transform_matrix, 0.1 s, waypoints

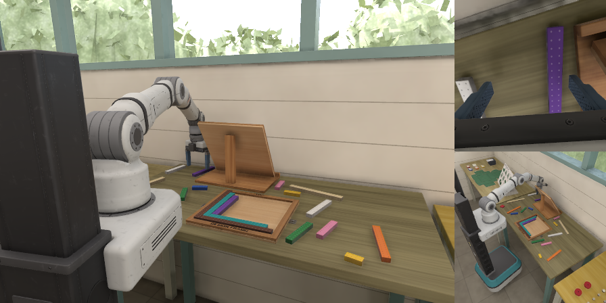R 794 57 32, 0 0 -100, -39 -92 0, 108. Base. Camera -539 -412 440, 94 23 -24, 23 -97 -2
matrix: 0.921 -0.389 -0.005 0.794 -0.389 -0.921 0.002 0.057 -0.005 0.000 -1.000 0.032; gripper: 0.108
base: 0.000 0.000 0.000

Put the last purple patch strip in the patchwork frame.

matrix: 0.921 -0.389 -0.003 0.794 -0.389 -0.921 0.003 0.056 -0.003 -0.001 -1.000 0.022
